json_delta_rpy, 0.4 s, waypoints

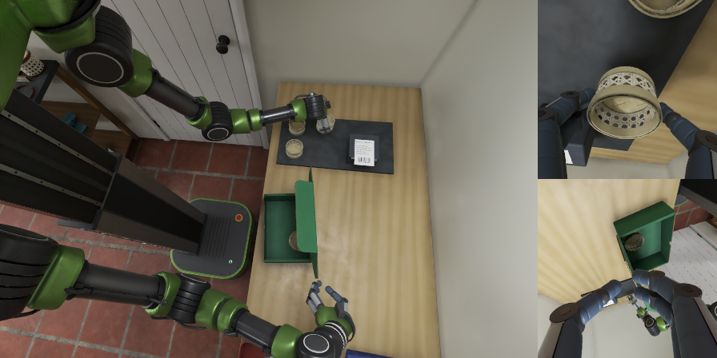R 619 -185 1079, -18 57 -80, -97 3 25, 13, tips 0 -16 145, 12 14 146, -12 15 146. L 597 483 881, 31 4 -95, -15 99 0, 67, tips 0 41 145, 12 -45 146, -12 -43 146. Base. Camera 532 -165 1881, -13 33 -93, 99 15 -9

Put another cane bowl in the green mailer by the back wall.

{"right": {"position": {"x": -0.1, "y": -0.4, "z": -0.1}, "rotation": {"roll": 0.1, "pitch": 0.0, "yaw": 0.0}, "grip": 0.11, "thumb": {"thumb_x": 0.0, "thumb_y": -0.1, "thumb_z": 0.0}, "index": {"index_x": 0.0, "index_y": 0.3, "index_z": 0.1}, "middle": {"middle_x": 0.0, "middle_y": 0.3, "middle_z": 0.1}}, "left": {"position": {"x": -61.1, "y": -43.8, "z": 58.8}, "rotation": {"roll": -0.5, "pitch": -0.5, "yaw": -0.4}, "grip": 0.42, "thumb": {"thumb_x": 0.0, "thumb_y": -10.5, "thumb_z": -1.2}, "index": {"index_x": 0.0, "index_y": 10.0, "index_z": -0.7}, "middle": {"middle_x": 0.0, "middle_y": 10.0, "middle_z": -0.8}}, "base": {"forward": 0.3, "left": 0.2, "turn_left": 0.0}}
